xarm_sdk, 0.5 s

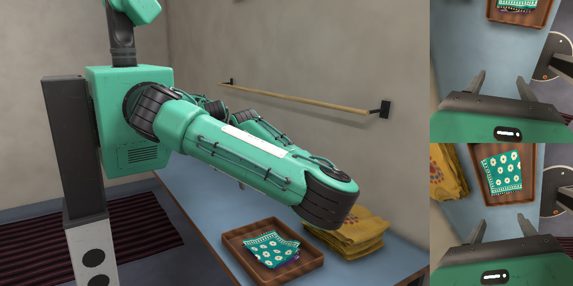R 380 -203 227, 19 4 -98, -98 1 -19, 72. L 379 -23 225, 18 -5 -98, -98 1 -18, 72. Base. Camera -109 -902 637, 43 85 -31, 89 -46 -3
right.set_servo_cartesian([380.1, -202.6, 226.8, -169.0, 2.5, -90.0])
right.set_gripper_position(558)
left.set_servo_cartesian([378.6, -23.3, 224.8, -169.5, -2.8, -91.2])
left.set_gripper_position(557)
base.move(0.0, 0.0, 0.0)

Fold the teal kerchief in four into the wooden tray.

right.set_servo_cartesian([382.2, -114.0, 255.1, -168.5, 0.9, -90.0])
right.set_gripper_position(589)
left.set_servo_cartesian([380.6, 84.5, 251.9, -169.1, -1.1, -91.0])
left.set_gripper_position(588)
base.move(0.0, 0.1, 0.0)
